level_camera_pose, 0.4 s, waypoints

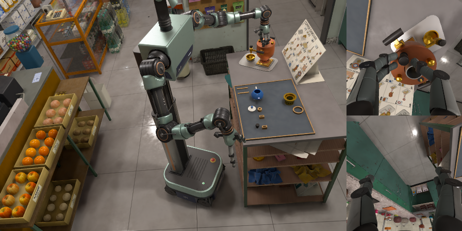R 104 1125 807, 27 96 -12, 42 0 91, 126, tips 0 -75 146, 12 74 147, -12 74 147. L 447 1182 1794, -1 100 0, -32 0 95, 27, tips 0 22 145, 12 -22 147, -12 -22 146. Base. Camera 2268, -14 70 70, 98 19 0
R526781452527596488542500591126t500500500i500500500m500500500 L612796698499600500468500595027t500500500i500500500m500500500 B500500500

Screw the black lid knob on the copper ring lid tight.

R526781452526596488542500591126 L611795698500600500407500537027m500501500
